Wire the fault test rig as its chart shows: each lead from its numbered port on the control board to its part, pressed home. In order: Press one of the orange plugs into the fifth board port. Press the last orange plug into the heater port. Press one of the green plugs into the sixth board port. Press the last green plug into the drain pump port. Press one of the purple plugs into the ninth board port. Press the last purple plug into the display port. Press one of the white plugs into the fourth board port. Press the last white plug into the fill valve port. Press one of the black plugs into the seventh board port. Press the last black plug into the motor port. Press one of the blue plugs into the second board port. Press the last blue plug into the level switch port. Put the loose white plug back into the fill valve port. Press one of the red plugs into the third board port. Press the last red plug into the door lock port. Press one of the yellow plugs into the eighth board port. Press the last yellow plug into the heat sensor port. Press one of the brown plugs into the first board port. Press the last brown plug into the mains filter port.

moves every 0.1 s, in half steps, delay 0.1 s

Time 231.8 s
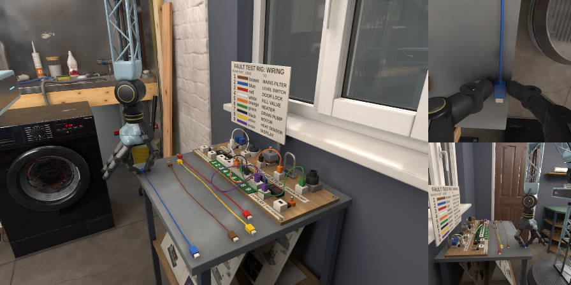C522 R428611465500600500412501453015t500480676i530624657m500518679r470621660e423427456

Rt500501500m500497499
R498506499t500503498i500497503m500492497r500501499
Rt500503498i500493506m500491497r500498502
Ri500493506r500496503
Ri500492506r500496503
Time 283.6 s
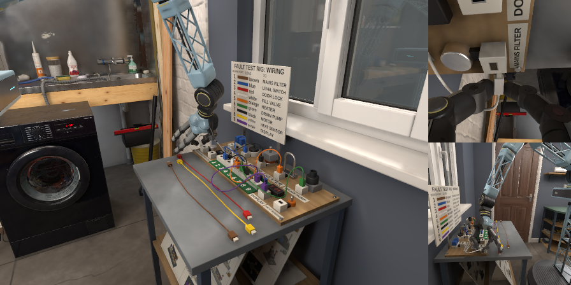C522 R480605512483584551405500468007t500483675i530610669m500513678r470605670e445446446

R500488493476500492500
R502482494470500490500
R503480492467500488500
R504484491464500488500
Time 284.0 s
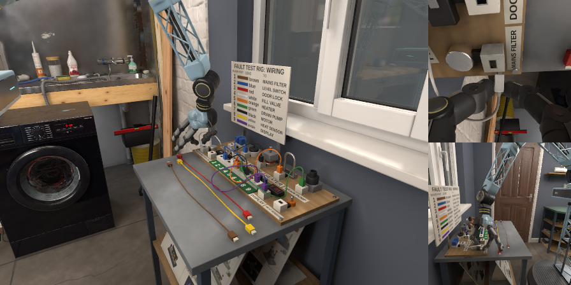C522 R480602510488593534406500467008t500483675i530610669m500514678r470605670e431441459

R504488488467502488500
R503490490471502489500
R504492491479500492500
R504496495488500496500
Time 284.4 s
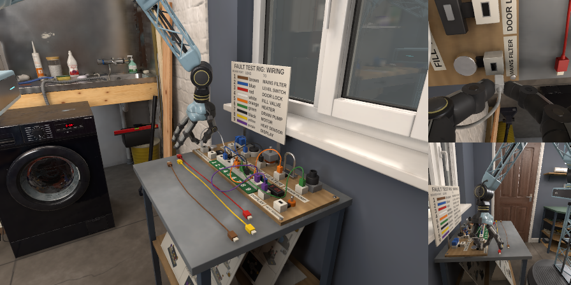C522 R481600508495599516405500468008t500482675i530610669m500514678r470605670e416442472

hold
hold
R498500499498500499500
hold
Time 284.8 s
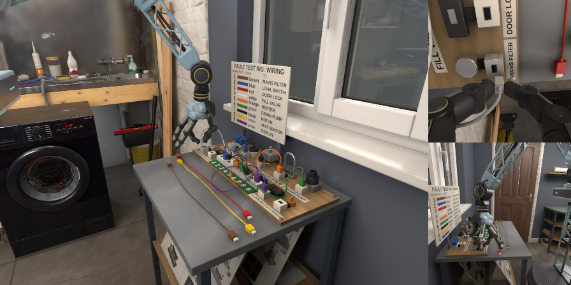C522 R481600508495599514405500468008t500482675i530610669m500514678r470605670e415443474

hold
hold
hold
Rt500508497i500505496m500487495r500501499
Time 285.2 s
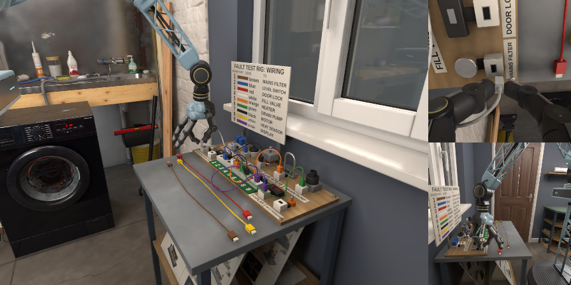C522 R481600508496599513405500468008t500482675i530610669m500514678r470605670e414443474

R501498498t500515494i500504497m500476489r500501500
R504486498500498500500t500521490i500502498m500468483r500497502
R505474496499496502500i500501500r500494504
R510476490498490503500i500499500r500492505
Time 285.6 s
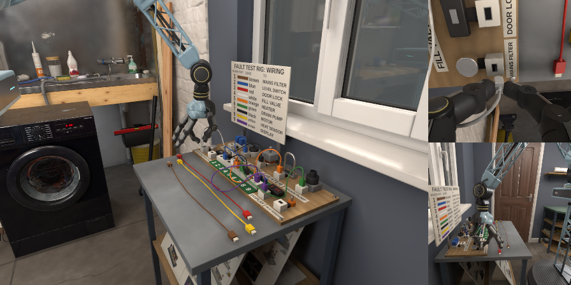C522 R481598507495599513406500467005t500484675i530608670m500512677r470604672e414441473

R514488485498484506500r500493504
R518496483498482506500i500498501
R515496486499486504500i500493504
R506496492498492503500
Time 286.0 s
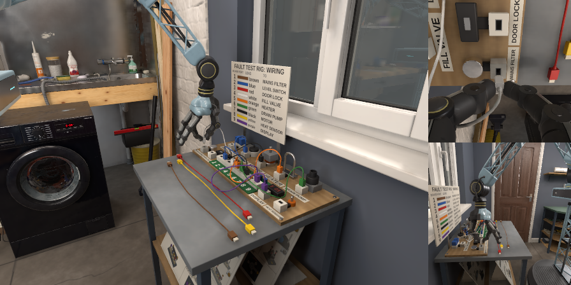C522 R484596504490599511410496456005t500484675i530607671m500512677r470597676e417442471

hold
R500500500500500500500i500496502r500498500
hold
Ri500497502r500498501
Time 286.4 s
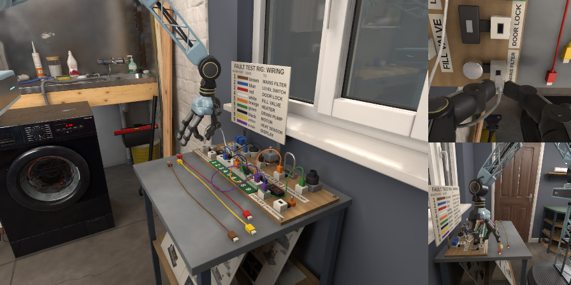C522 R485596504490599510411495455005t500484675i530600674m500512677r470595676e417442471

Ri500497501
R498504503492498497500
R496508505485498494500
R496510509483498492500i500497501
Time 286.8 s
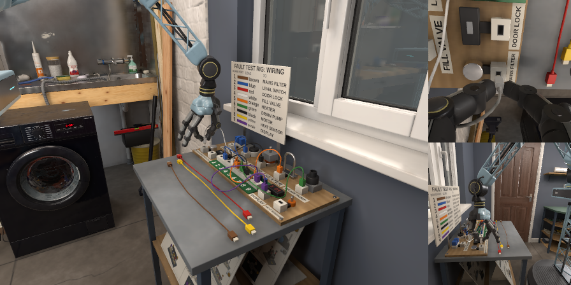C522 R484596504492599505411495455005t500484675i530597675m500512677r470595677e414444475

R498510506488500493500
R500512500491500496500
R500512500
R499512502
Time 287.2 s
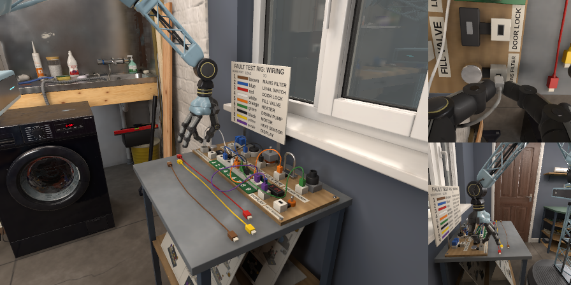C522 R484599505495600499411494455005t500484675i530595676m500512677r470595677e410448479

R498512499
R501498498
R500496500
hold
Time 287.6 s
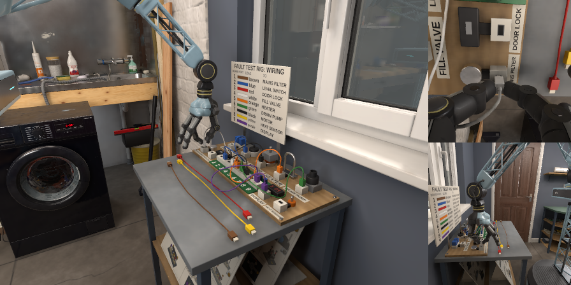C522 R484599505495600498411494455005t500484675i530595676m500513677r470595677e410449480

hold
hold
hold
R500506500
R500510500
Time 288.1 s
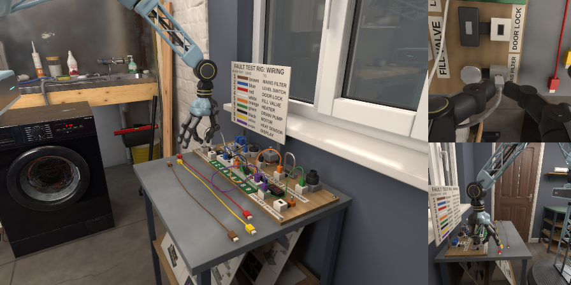C522 R484599505495600498411494455005t500484675i530595676m500513677r470595677e410449480

R500510500
hold
hold
R500512500
R500516500
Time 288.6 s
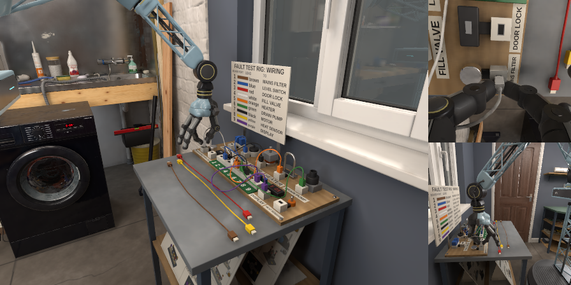C522 R484600505495600498411495455005t500484675i530595676m500513677r470595677e410450480

R500520500
R501522498
hold
R498514499
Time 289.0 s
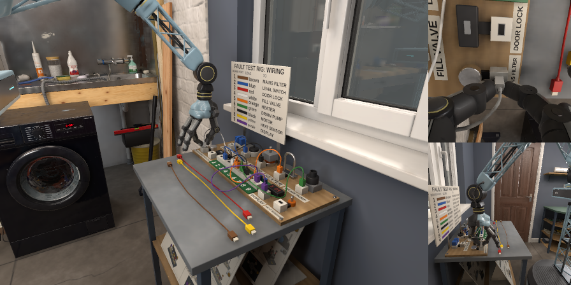C522 R484602505495600498411495455005t500485674i530595676m500513677r470595677e410451480

hold
hold
R500506500
R500502500t500519492m500469484r500500499
R500500500t500512495i500508496m500478490r500508496
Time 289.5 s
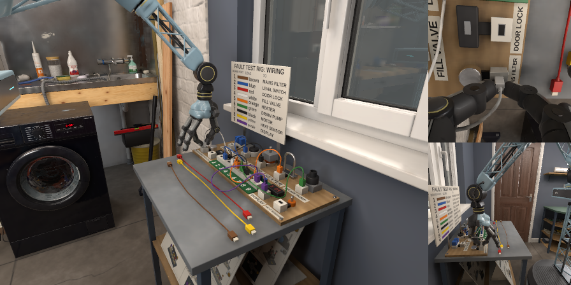C522 R484602505495600498411494455005t500484674i530595676m500513677r470594677e410451480

Rt500500499i500517491m500496497r500520488
Rt500491501i500523487m500509501r500523486
Rt500490501i500520487m500511501r500520486
Rt500490501i500514489m500512501r500513490
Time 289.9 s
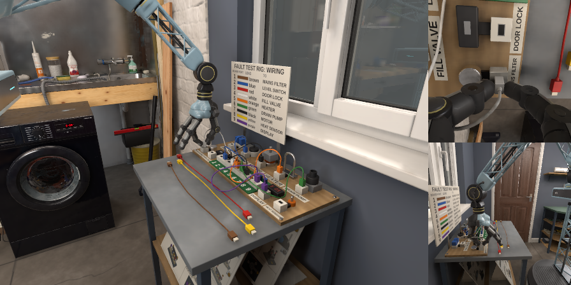C522 R484602505495600498411494455012t500480675i530613667m500516677r470613666e410451480

Rt500495501i500509492m500506501r500509493
Rm500502500
Rm500499500
R500500500502500494500t500501500i500501499
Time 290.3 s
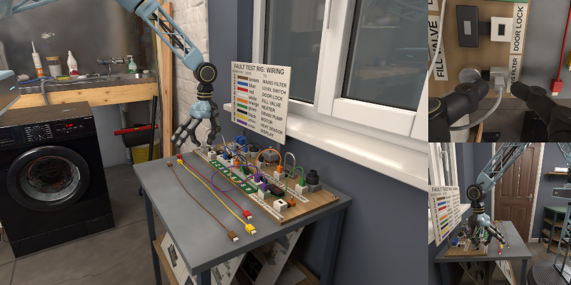C522 R484602505495600498411494455027t500473676i530624657m500524678r470625657e410451480

R500498500503506490500
R498496499502540491500
R500498500501576496500
R500502500501592498500
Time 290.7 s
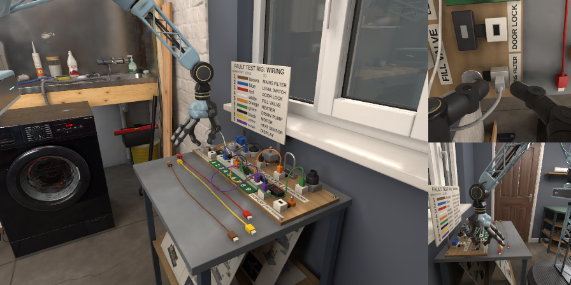C522 R484601505500600500402500481026t500474676i530625657m500524678r470625657e405451483

R500500500500594500500
R500500497500594500500
R500500500500592500500
R500500500500590500500
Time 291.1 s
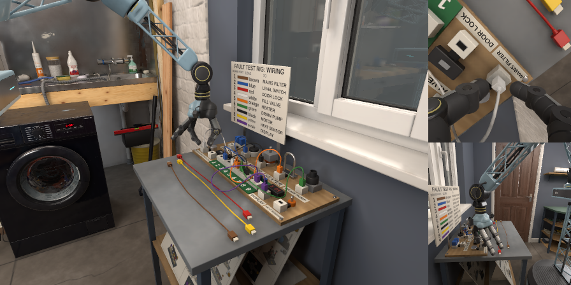C522 R484601505500600500412499548026t500474676i530625657m500524678r470625657e399456488

R500500500498590499500
R500500497498588499500e459542529
R498502499504558495500e456532525
R498500499507524488500
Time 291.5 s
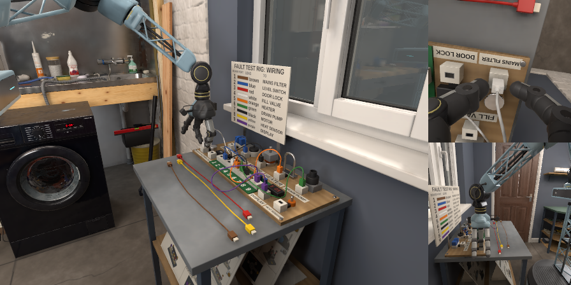C522 R484602505501600501453500588026t500474676i530625657m500524678r470625657e391463494

R498498499510504480500
R496498499514498475500
R494502498516498472500
R495500496514498471500
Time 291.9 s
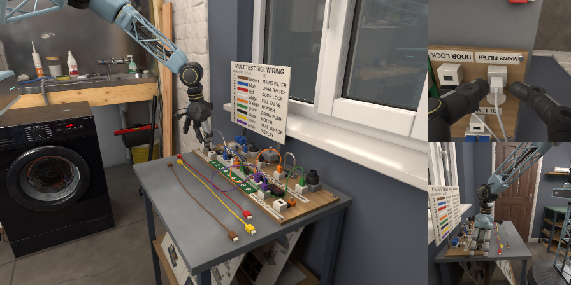C522 R484602505517598510455499589026t500474676i530625657m500524678r470625657e386457493

R495500496511500476500
R495500496508500483500
R497500498504500491500
R500500497501500496500
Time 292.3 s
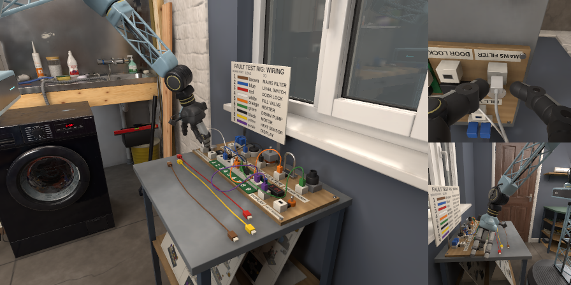C522 R483602505529594515455499589026t500474676i530625657m500524678r470625657e385452492

R500500500
Rt500501500m500499500
Rt500505500m500495500
hold
